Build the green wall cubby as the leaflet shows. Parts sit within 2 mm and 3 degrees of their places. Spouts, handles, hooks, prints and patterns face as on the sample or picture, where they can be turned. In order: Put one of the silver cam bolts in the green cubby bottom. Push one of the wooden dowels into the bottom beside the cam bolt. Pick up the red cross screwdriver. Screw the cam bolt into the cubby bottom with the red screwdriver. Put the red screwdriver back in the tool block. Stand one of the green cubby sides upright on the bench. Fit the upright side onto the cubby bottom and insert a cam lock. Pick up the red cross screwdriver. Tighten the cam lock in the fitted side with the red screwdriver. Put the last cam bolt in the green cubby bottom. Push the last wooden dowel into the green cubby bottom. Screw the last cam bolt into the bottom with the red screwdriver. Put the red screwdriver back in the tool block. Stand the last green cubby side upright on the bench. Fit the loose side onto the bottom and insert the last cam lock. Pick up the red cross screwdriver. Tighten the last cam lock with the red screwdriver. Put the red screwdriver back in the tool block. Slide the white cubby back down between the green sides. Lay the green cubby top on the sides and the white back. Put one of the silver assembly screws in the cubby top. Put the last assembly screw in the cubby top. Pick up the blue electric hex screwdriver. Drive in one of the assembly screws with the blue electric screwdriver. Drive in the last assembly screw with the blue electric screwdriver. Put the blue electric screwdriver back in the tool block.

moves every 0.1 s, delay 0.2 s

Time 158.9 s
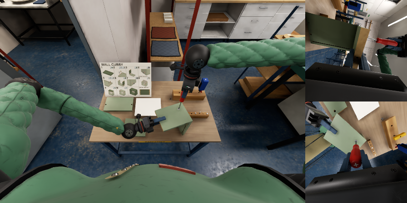C555 R539619345499600499546501589027e661546320 L517656330595499532499400500016e357597335 E500554

R500509498500517499500
hold
hold
R501509498501504500500
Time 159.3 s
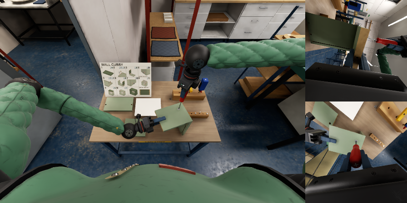C555 R539619345499600499568501573027e661547320 L517656330595499532499400500016e357597335 E500554

R501509498501507500500
R501509499500508500500
R501509499500508500500
R500509498501508499500
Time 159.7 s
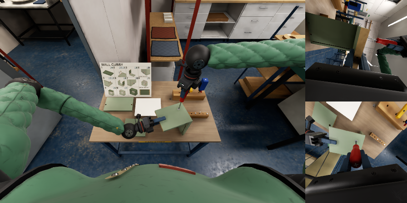C555 R539619345499600499573501569027e661547320 L517656330595499532499400500016e357597335 E500554

R500509498501508499500
R500509498500509500500
R501509499500509500500 L500499499500500503500
R500509498501508500500e498504503
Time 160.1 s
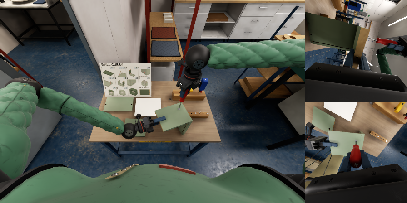C555 R539619345499600499581502558027e662548320 L517656330595499532499400500016e357597335 E500554

R500509498501508500500e498502502
R500509498500508500500e498505502
R500509499500508500500
R500509498500508500500
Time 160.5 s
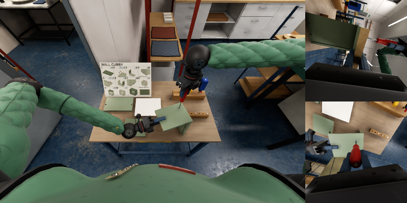C555 R539619345499600499587501549027e661547320 L517656330595499532499400500016e357597335 E500554

R500509498500508500500
R500509498501509500500
R500509498500509500500
R500509499500509500500
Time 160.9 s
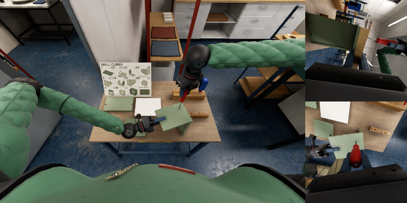C555 R539619345499600499592501539027e661547320 L517656330595499532499400500016e357597335 E500554

R500509498500509500500
R500509498500508500500
R500499499500499500500 L500498499500500502500
hold
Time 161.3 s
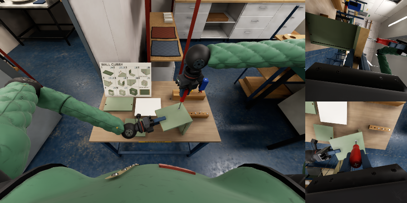C555 R539619345499600499595501530027e661548320 L517656330595499532499400500016e357597335 E500554

hold
hold
hold
R499497498
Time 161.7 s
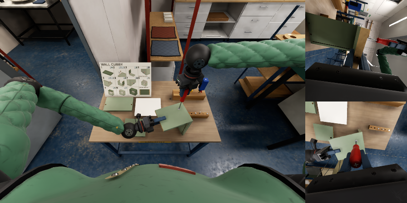C555 R539619345499600499595501532027e661548319 L517656329595500532500400500016e357596335 E500554

R499496498
R499493498500499500500
R500489499
R509484499
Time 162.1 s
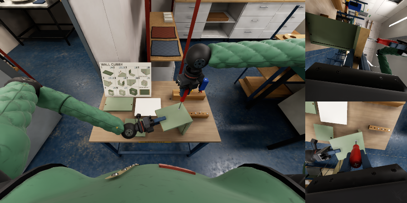C555 R539618344499600499595501532027e662547319 L517656329595501532500400500016e357597335 E500554

R522482499500499500500
R539485498
R552491498e533497450
R558495498
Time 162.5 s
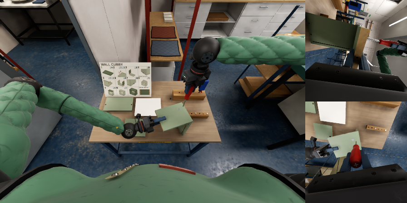C555 R546612344499600499594501534027e666545313 L517656329595500532500400500016e357596335 E500554

R559495498
R557495498 L499500499
R555494499
R556495500
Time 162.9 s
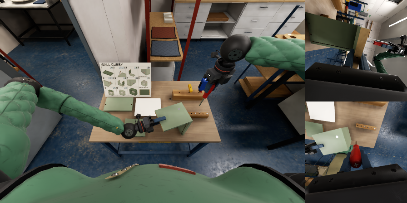C555 R573610344498600499594502534027e683546281 L516656330595501533501400500016e356597335 E500554

R556495499
R555495499
R551495499
R541496499
